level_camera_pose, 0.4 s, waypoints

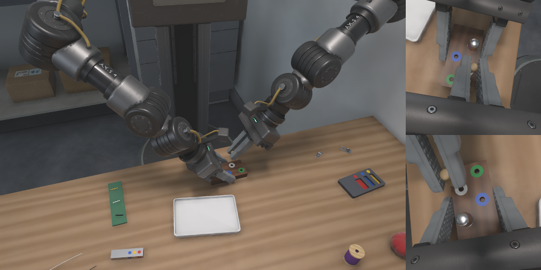R 66 632 525, 62 76 20, 30 1 -95, 50. L 84 586 544, -59 79 -18, -29 0 96, 9. Camera 650, 1 69 72, 100 -1 0
R516658381562576520530501405050 L521647386441579482471500596009

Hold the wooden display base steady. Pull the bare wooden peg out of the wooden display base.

R516658381562576520530501404032 L521645386441579482471500596000
